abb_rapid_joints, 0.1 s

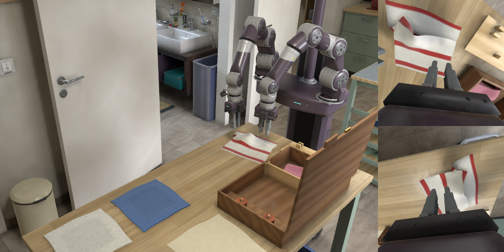R joints -14 29 19 96 8 34 -83, 457 -73 101, 1 9 -100, -100 1 -1, 20. L joints -19 15 36 92 0 35 35, 419 69 107, 1 0 -100, -28 96 0, 21. Torso joints 763. Base. Camera 1729 918 953, -61 -63 -47, -72 70 0
T_ROB_R: MoveAbsJ [-13.9,29.3,18.9,96.5,8.3,33.5,-82.6], vmax, fine, tool0;
T_ROB_R: g_MoveTo 20.0;
T_ROB_L: MoveAbsJ [-18.7,15.5,36.4,92.4,-0.3,35.2,35.1], vmax, fine, tool0;
T_ROB_L: g_MoveTo 20.7;
Set_torso [763.3];
Set_base [0.0,0.0,0.0];

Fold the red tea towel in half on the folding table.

T_ROB_R: MoveAbsJ [-14.0,29.6,18.5,95.9,8.0,34.2,-82.0], vmax, fine, tool0;
T_ROB_L: MoveAbsJ [-18.7,15.6,36.0,92.0,-0.6,35.6,26.4], vmax, fine, tool0;
T_ROB_L: g_MoveTo 17.7;
Set_base [0.0,-0.1,0.0];
